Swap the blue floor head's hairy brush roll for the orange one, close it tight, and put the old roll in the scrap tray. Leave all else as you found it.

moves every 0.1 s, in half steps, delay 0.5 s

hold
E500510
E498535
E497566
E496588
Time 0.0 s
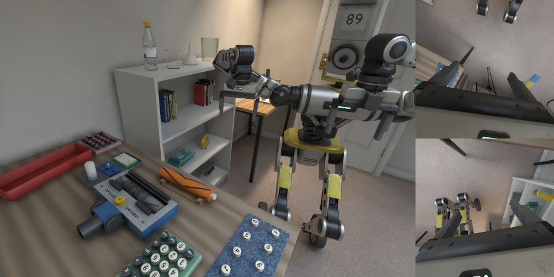C528 R529573428500600500404500527110e519533498 L600562375500600500596500473110e671520383

E496588
E497566
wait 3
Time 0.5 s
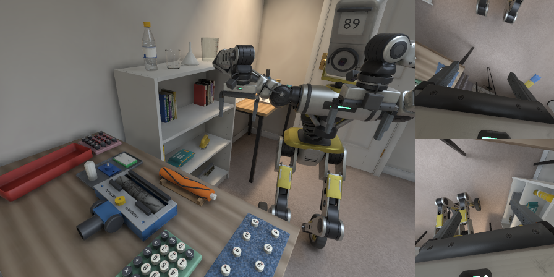C528 R529573428500600500404500527110e519533498 L600562375500600500596500473110e671520383

hold
hold
hold
hold
hold
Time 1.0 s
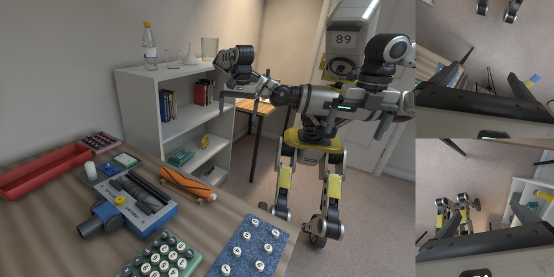C528 R529573428500600500404500527110e519533498 L600562375500600500596500473110e671520383

hold
R499502501497502497500
R497504500497504494500
R496506501497506492500
R497506500497506492500
R497508500496506490500e490530507
R497510497494508489500e487538504
R499512496493508487500e487542504
R501514493494506486500e487540502
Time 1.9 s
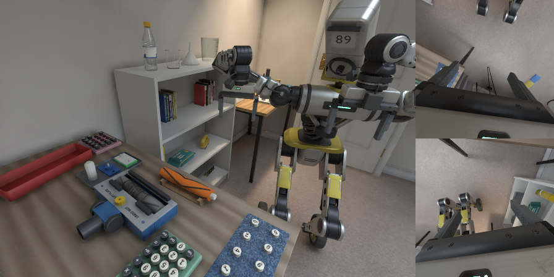C528 R528574428504600498405504530110e518535499 L600562375500600500596500473110e671520383

R504514490496504484500e486542494
R506514486494504483500e486544489
R510514482494502483500e486544486
R514512477496500484500e483546475
R518510473497498486500e483542469
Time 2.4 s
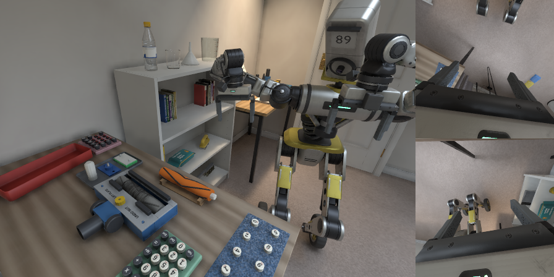C528 R528577427515599492408517535110e515545500 L600562375500600500596500473110e671520383

R521508470498496487500e483534463
R524506467500494489500e486530458
R527502464500494492500e487524451
R528500463500492494500e488514449 Le501498501
R529496464500490497500e493506445
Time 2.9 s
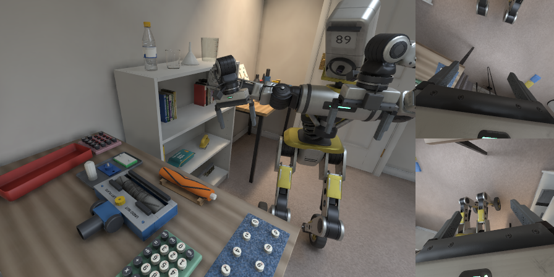C528 R532580421531594488412533535110e511557495 L600562375500600500596500473110e671520383

R532490462501490501500e492496439 Le501500501
R532488464504490504500e497486441
R528484469504492507500e500478446
R525484472504492510500e502472449
R522482474503494514500e504468456
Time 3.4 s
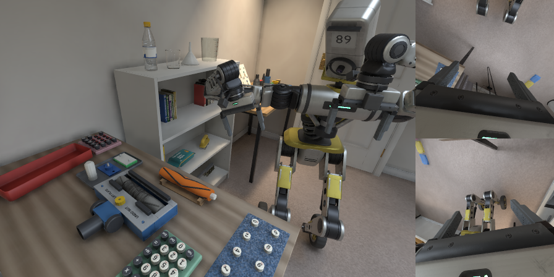C528 R538581413537592490412538529110e507562482 L600562375500600500596500473110e671520383

R518480479503496514500e507462462
R515478482504496516500e508456469
R511478483503498517500e511456472
R508478486502500518500e513458476
R504480490502502518500e513460482
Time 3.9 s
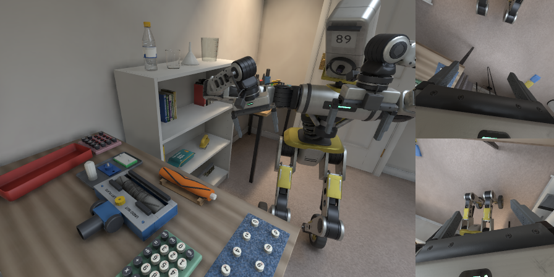C528 R546576404530595497407529524110e507556467 L600562375500600500596500473110e671520383

R503480491502504516500e513460487
R501482493500504514500e513464490
R499484496500502514500e513468493
R497486497502502513500e511472494
R497488497501502510500e508478497
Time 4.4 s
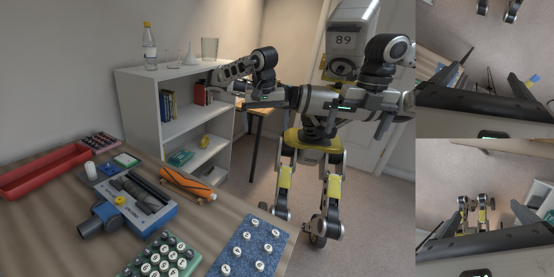C528 R548571400514599500404513524110e510544459 L600562375500600500596500473110e671520383

R499492499500502506500e507484499
R499494499500502503500e504490501
hold
hold
hold
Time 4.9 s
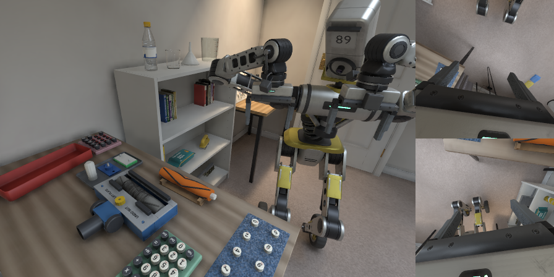C528 R548566399501600500404501527110e513536457 L600562375500600500596500473110e671520383

R527500490 L524500493
R556500477 L551500485
R582500463 L575500478
R592500458 L585500477
R599502457e552460433 L590500474
R600500458499500501500 L593500474
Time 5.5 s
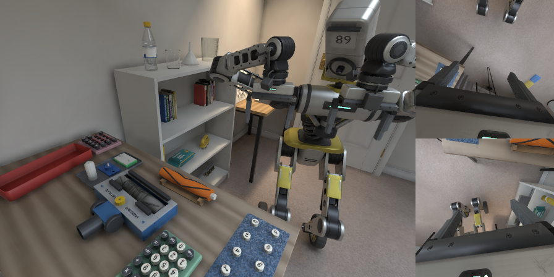C528 R550566398501600500404501527110e515534456 L602562375500600500596500473110e673520383

R600500458 L593500474
R599500457 L592500475e582512508
R594500458 L593500474e579512514
R587500463 L592500475
R566502470 L586500475
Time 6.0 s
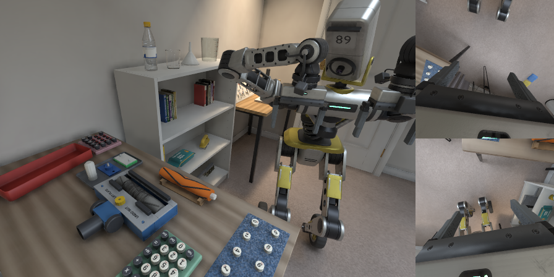C528 R572566388500600501404500527110e527524439 L622562369500600500596500473110e695522380

R545502480 L578500478
R523500489 L558500484
L540500488
L520500494
R499500501
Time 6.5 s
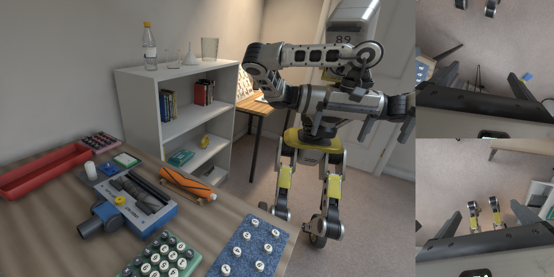C528 R597566377499600500404499527110e545520423 L647562362499600500596501473110e716527383

L500500500
hold
hold
B500500495
B500500485
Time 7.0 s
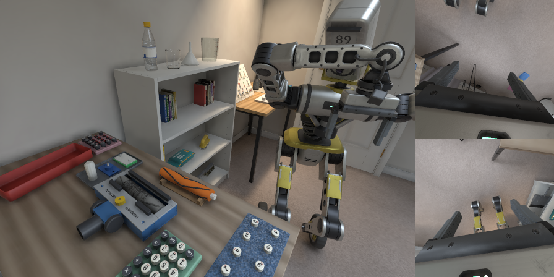C528 R601566375499600500404499527110e547520421 L659562359500600500596500473110e723530384

B500500474
L497500500 B500500464
B500500455
R499500502 B500500447
R499500502500502500500 B500500440
B500500433
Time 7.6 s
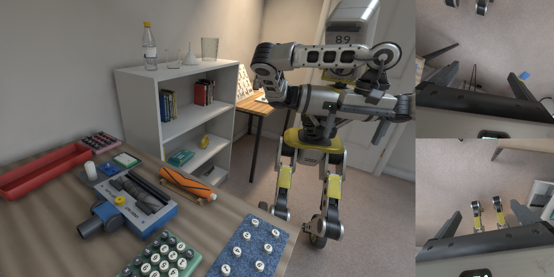C528 R599566376499600500405499530110e545520425 L656562358500600500595500470110e719530381

L498500499 B500500427
B500500424
B500500422
B500500421
B500500421
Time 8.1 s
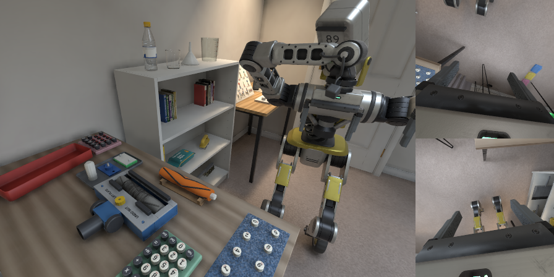C528 R581566386499600500413499549110e538520446 L634562357500600500588500452110e699530366

B500500422
B500500426
B500500431
R500500500 B500500437
B500500444
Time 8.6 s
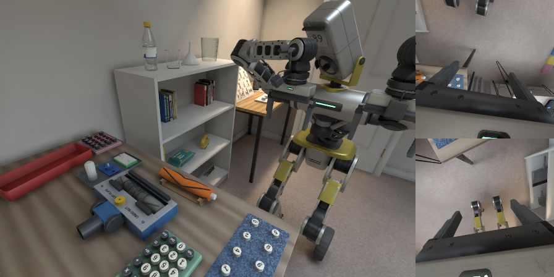C528 R560566406499600500431500572110e536520476 L601562363500600500570500429110e666530353

B500500452
L502500500 B500500461
B500500470
B500500481
R500500498 B500500491
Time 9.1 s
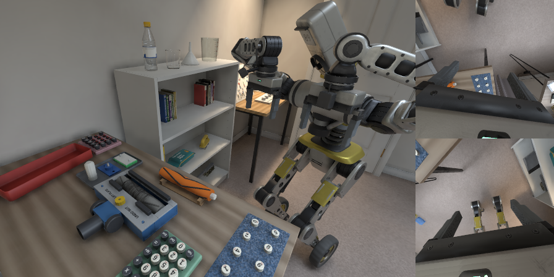C528 R545566431500600500454500589110e541520502 L573562377500600500547500412110e636530350

L502500498 B504500497
B513500496
B525500492
R498502498 B536500488
B546499485
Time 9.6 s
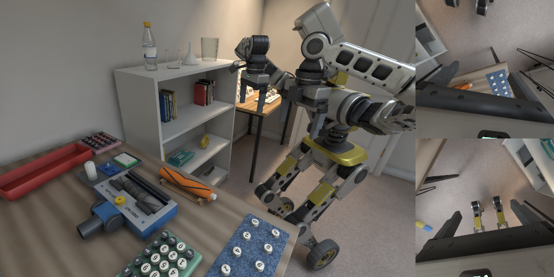C528 R542566440500600500463500593110e545520511 L565562384500600500538500408110e624530350

B553499482
B559499480
B563499479
B566499478
R498500502 B566498478
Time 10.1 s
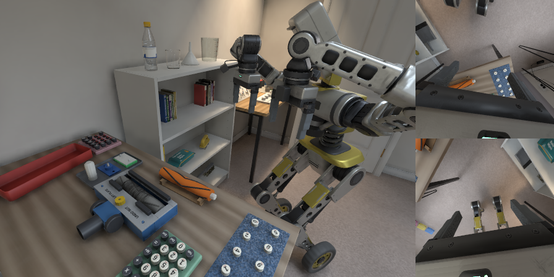C528 R530566438499600500465499594110e532520508 L551562382500600500536500407110e606530345

B565498478
B561499480
B555499481
R501500498500498500500 B548499484
B540500487
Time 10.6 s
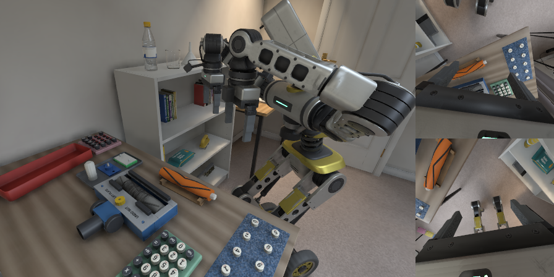C528 R496566434500600500473499596110e504520505 L513562377500600500528500404110e564530336

B530500490
B519500493
hold
R503498501
Re504492501
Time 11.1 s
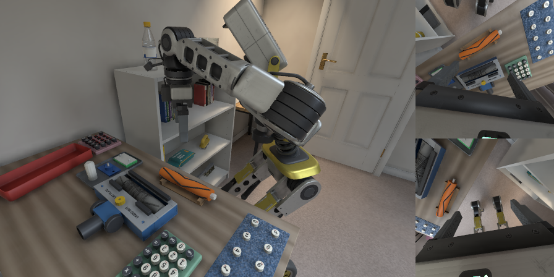C528 R465566434500600500479500598110e479520504 L478562376500600500521500402110e528530331

hold
hold
hold
hold
B501500502
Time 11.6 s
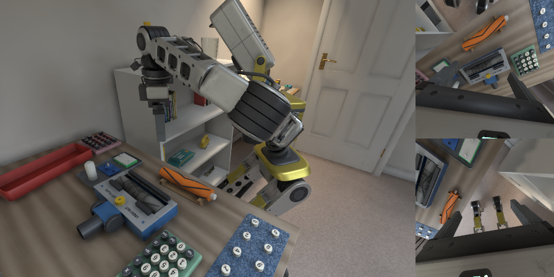C528 R459566434500600500480500598110e476520504 L471562376500600500520500402110e523530331

B503500510
B507500522
R499500498 B512500535
L499500498 B516501546
R499500498 B519501555
L502500498 B522501563
